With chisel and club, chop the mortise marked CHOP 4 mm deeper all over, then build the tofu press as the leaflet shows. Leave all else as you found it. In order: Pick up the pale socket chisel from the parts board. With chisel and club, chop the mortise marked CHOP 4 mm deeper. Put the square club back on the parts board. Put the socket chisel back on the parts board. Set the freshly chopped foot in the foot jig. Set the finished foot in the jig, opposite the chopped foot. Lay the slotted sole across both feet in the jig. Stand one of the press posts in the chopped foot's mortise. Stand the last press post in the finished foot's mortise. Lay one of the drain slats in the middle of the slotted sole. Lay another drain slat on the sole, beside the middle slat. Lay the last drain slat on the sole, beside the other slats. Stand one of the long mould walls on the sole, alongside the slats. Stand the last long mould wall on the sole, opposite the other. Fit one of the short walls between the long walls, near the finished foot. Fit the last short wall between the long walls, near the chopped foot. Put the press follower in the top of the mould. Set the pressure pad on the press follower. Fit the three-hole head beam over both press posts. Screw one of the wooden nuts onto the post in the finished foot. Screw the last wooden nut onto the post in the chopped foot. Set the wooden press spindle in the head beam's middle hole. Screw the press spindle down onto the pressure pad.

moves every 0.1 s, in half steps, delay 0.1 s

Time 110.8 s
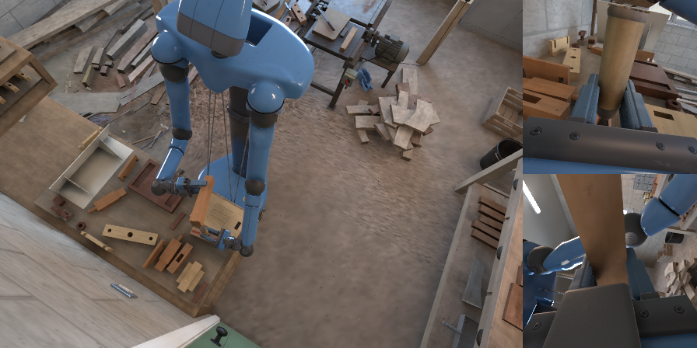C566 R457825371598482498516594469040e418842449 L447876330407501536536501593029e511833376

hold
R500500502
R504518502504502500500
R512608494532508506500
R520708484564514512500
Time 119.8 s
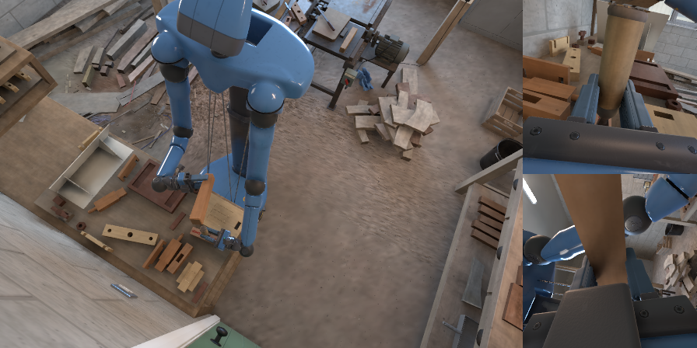C566 R458825378598483503517594470039e418843453 L447876330407500537537501593029e511833375

hold
R500500498496500500500
R498490488506500500500
R496462466530496502500
R494440448550492502500
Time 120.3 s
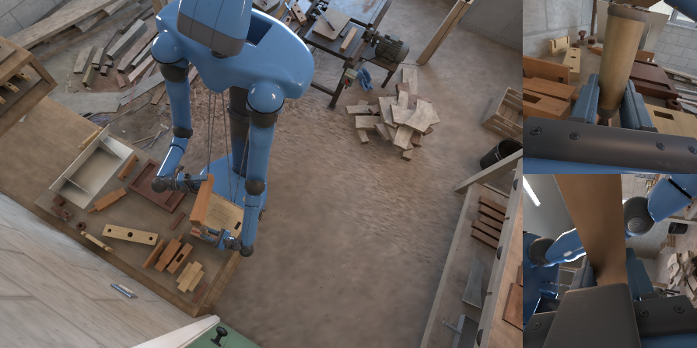C566 R458821375599483502517597482039e418842450 L447876330407501537537501593029e511833375

R492434442556490502500
R492434442556492500500
R492436442556492500500
R492440442556492502500
R494448442556492502500
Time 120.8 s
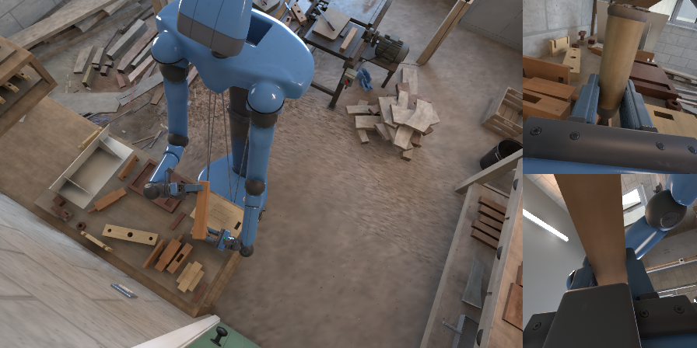C566 R456804359599485502513591539039e414835433 L447876330407500537537501593029e511833375

R494456442558492500500
R492466442558492500500
R492474444558492502500
R492482444558492502500
R492488442558492502500
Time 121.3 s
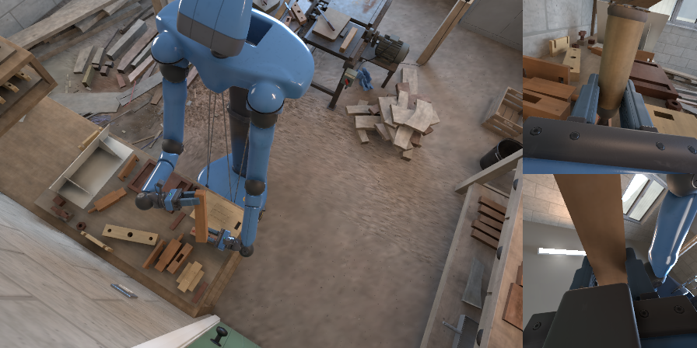C566 R454796346599486502507560580039e412827421 L447876330407500537537500593029e511833375

R494494442558492502500
R494496442558492502500
R492496442558492502500
R492504452548494502500
R496526474526498500500
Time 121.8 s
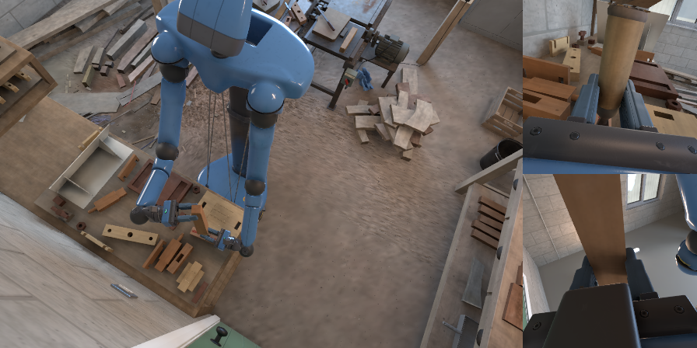C566 R453794331599487503498508600039e410814407 L447876330407500537537500593029e511833375

R498538492
R500524498
hold
hold
R500520496500500502507
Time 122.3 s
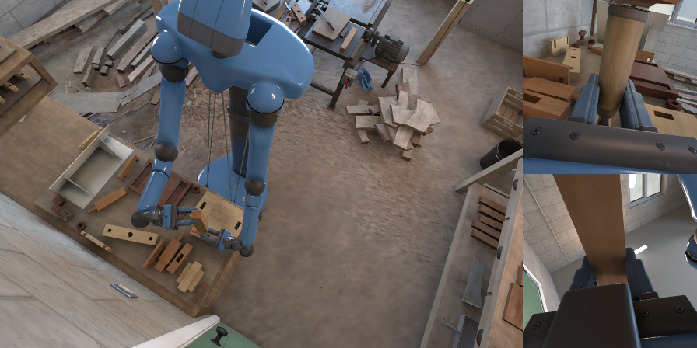C566 R453800329599487503497501600039e410812406 L447876330407501537537501593029e511833375

R498540496502500504500
R498548498502500504500
R500566498502500508500
R498566496504500508507
R498562496504498508500
